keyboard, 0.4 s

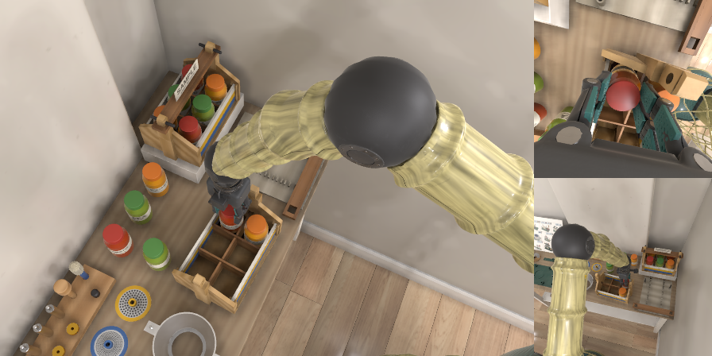R -44 1092 449, 1 100 0, 88 0 -48, 45. Camera 2003, 3 90 43, 100 -4 0

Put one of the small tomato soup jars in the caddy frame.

> f17 x10
